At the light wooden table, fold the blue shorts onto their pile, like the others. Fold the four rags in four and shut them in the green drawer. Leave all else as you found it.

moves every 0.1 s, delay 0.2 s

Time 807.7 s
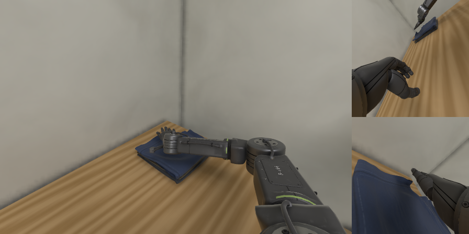C528 R489622408493593537484462591025t547587563i523622580m504629585r486619585l467603572e564577337 L409608267504597524487524404035t513484604i517437605m503437605r490437602l477435591e390546166 E458528

R504509500494500499500
R503511501494500499500
R500513502495500499500e492500503
R498515503
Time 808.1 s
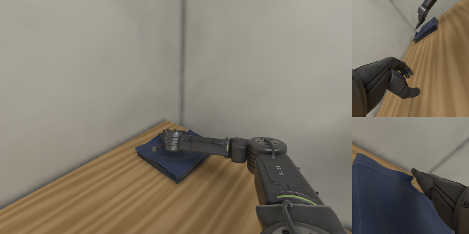C528 R491625408494595530484469594025t547587563i523622580m504629585r486619585l467603572e563577337 L409608267504597524487524404035t513484604i517437605m503437605r490437602l477435591e390546166 E458528

R493514505
R489512509
R486509511
R486507511
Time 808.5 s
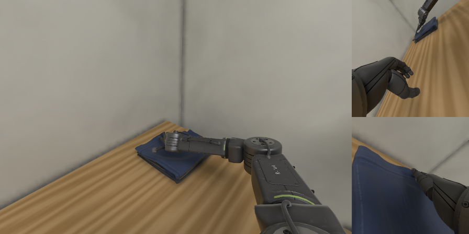C528 R490630410495596527484473595025t547587563i523622580m504629585r486619585l467603572e559578338 L409608267503597524487524404035t513484604i517437605m503437605r490437602l477435591e390546166 E458528

R487507510
R488507509
R489507509
R491507508
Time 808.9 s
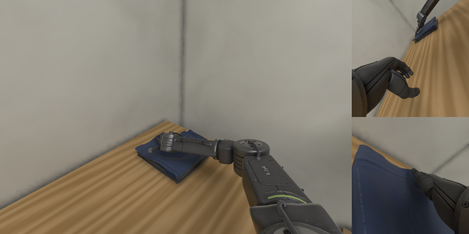C528 R485634414495596526484473595025t547587563i523622580m504629585r486619585l467603572e552581339 L409608267503597524487524404035t513484604i517437605m503437605r490437602l477435591e390546165 E458528

R492508506
R493507504
R496505502
R498503501r500503496
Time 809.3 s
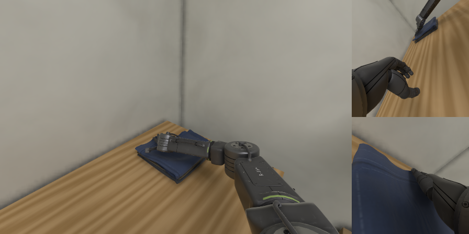C528 R482636417495596527484473595025t547587563i523622580m504629585r486619585l467603572e547583339 L409608267503597524487524404035t513484604i517437605m503437605r490437602l477435591e390546165 E458528

Rr500500499
Rm500500501r500500499
Rr500501498
Rr501501497
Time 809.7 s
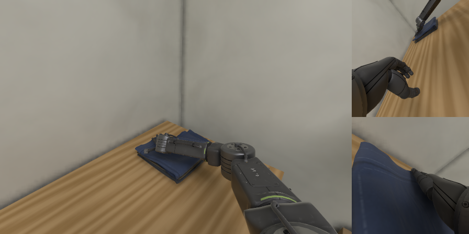C528 R481637418495596527484472595025t547587563i523622580m503629585r485620584l467603572e546583339 L409608267504597524487524404035t513484604i517437605m503437605r490437602l477435591e390546166 E458528

R501501499r501501497
R501503499r501501496
Rr501502495
Rr501504492
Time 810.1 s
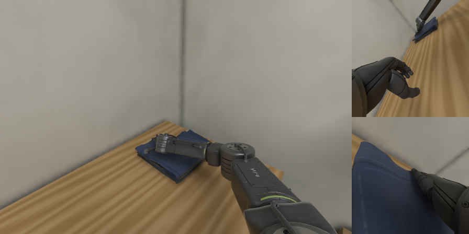C528 R481638417495596528484472595025t547587563i523622580m503629585r485620584l467603572e546584339 L409608267504597524487524404035t513484604i517437605m503437605r490437602l477435591e390546166 E458528

Rm500498501r501503494
Rr500502498
hold
Rm501498503r499500502
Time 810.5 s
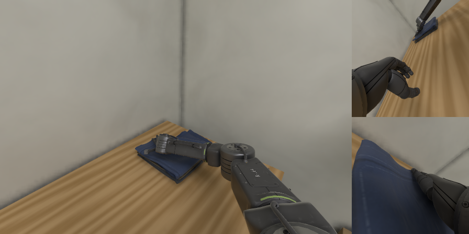C528 R481638417495596527484472595026t547587563i523622580m503630584r486624576l467603572e546584339 L409608267504597524487524404035t513484604i517437605m503437605r490437602l477435591e390546166 E458528

R501501500
R501502500m500497504r500498503
Rr500497504
R500502499r500497504
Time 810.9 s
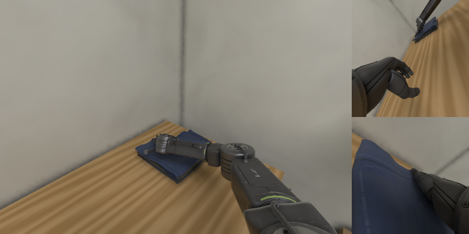C528 R481638418495596527484472595026t547587563i523622580m504630584r485625577l467603572e546584339 L409608267504597524487524404035t513484604i517437605m503437605r490437602l477435591e390546166 E458528

Rm500496504r500497504
hold
Rr500497504
Rm500496505
R501502499
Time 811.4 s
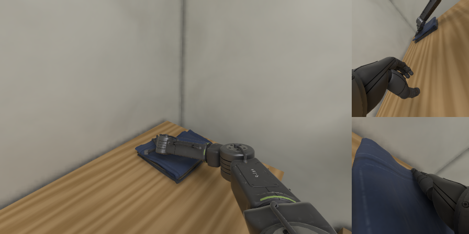C528 R481639418495596528484472594026t547587563i523622580m504630584r485623581l466603572e546584339 L409608267504597524487524404035t513484604i517437605m503437605r490437602l477435591e390546166 E458528

R501504499r501497504
Rm500495505
R500504499m500495506
Rm500494506r500496505
Rm500494507
Rr501495505
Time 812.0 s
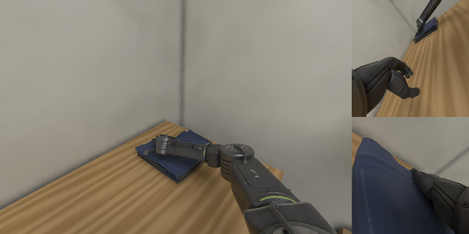C528 R481639418495596529484471594026t547587563i523622580m504630584r485623581l467603572e546584339 L409608267504597524487524404035t513484604i517437605m503437605r490437602l477435591e390546166 E458528

Rm500494507
R500499499m500493507
R500492500
R499483500
R500477500
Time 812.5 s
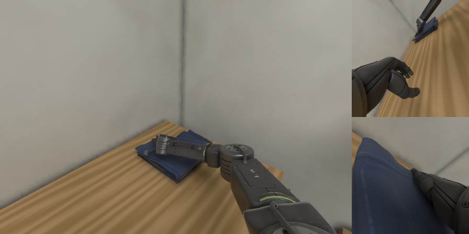C528 R481638418495596529484471594025t547587563i523622580m504629586r485622581l466603572e546584339 L409608267504597524487524404035t513484604i517437605m503437605r490437602l477435591e390546166 E458528

R500470497r500499501
R500465494m500503497r500502498e508484503
R500465491m500505495r499503497
R500468488500499500500m500505495
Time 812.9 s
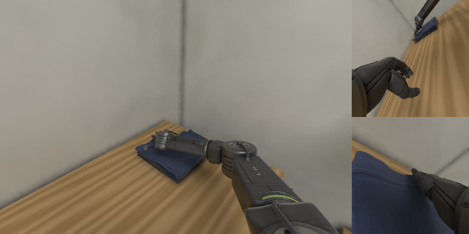C528 R481630417495596527484472595022t547587563i523622580m504623591r486618585l466603572e548580340 L409608267504597524487524404035t513484604i517437605m503437605r490437602l477435591e390546165 E458528

R500473484501498500500
R499477481502496500500
R498481477502495501500
R497482474502495501500
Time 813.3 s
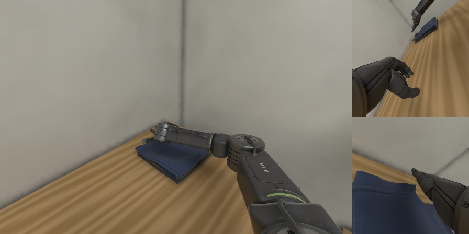C528 R480620413495596528482472594025t547587563i523622580m504629586r485621582l466603572e553576340 L409608267504597524487524404035t513484604i517437605m503437605r490437602l477435591e390546165 E458528

R497483471502495501500
R495484468503494501500
R494486464503494501500
R493487461503494501500
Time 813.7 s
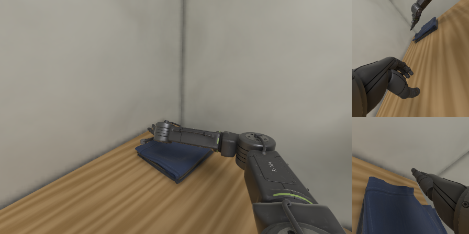C528 R479614404492595530477469592025t547587563i523622580m504629586r485621582l466603572e559574339 L409608267504597524487524404035t513484604i517437605m503437605r490437602l477435591e390546166 E458528

R492488458502495501500
R492490456502495501500e508497498
R491492454502495501500e505497499
R491493453502495501500
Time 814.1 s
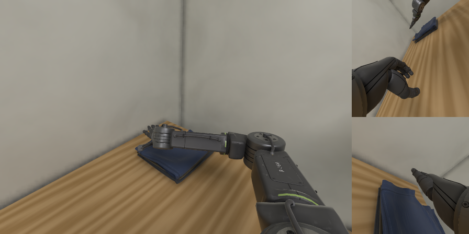C528 R476609391489594533471465589025t547587563i523622580m504629586r485621582l466603572e563573338 L409608267504597524487524404035t513484604i517437605m503437605r490437602l477435591e390546166 E458528

R491494454502495501500
R490495454502495500500
R491496458501496500500
R491498461501496500500e491494504
